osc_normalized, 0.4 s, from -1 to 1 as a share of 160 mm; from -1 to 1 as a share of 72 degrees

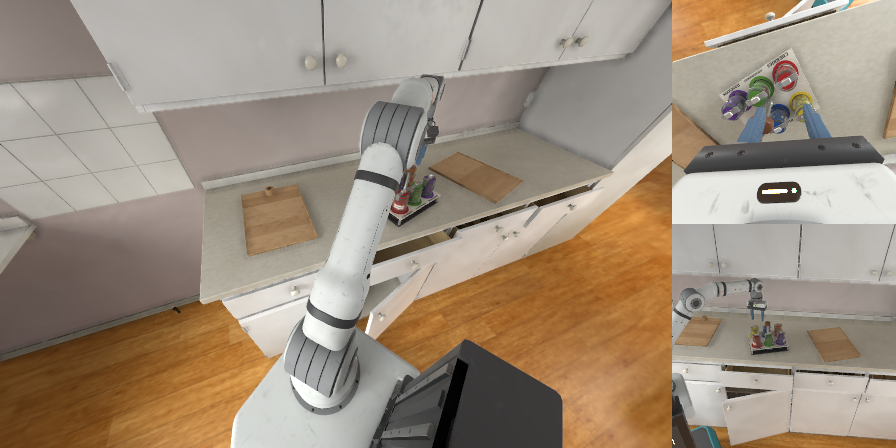R 159 -637 242, 0 0 -100, 68 73 0, 54. Base. Head -55 46. Camera -31 85 655, 40 -57 -72, -82 -57 0

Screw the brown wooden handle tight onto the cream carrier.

[-0.003, 0.029, 0.006, 0.000, 0.000, 0.000, 0.03, 0.000, 0.000, 0.000, 0.000, 0.000]
